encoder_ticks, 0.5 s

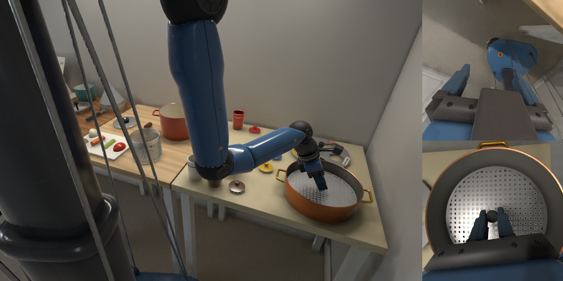R joints 56 1 94 -21 -74 -134, 264 -626 59, -9 -49 -87, -99 17 0, 23. L joints 12 -32 138 0 -106 -12, 231 248 124, 0 0 -100, 0 -100 0, 94. Torso joints 738. Base. Camera -378 -266 627, 85 4 -53, 5 -100 1
2685,2059,3122,1808,1206,521,23,2183,1685,3619,2046,839,1912,94,738,0,0,2048

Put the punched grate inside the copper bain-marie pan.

2685,2060,3094,1804,1231,532,44,2182,1685,3619,2046,839,1913,94,738,0,0,2048
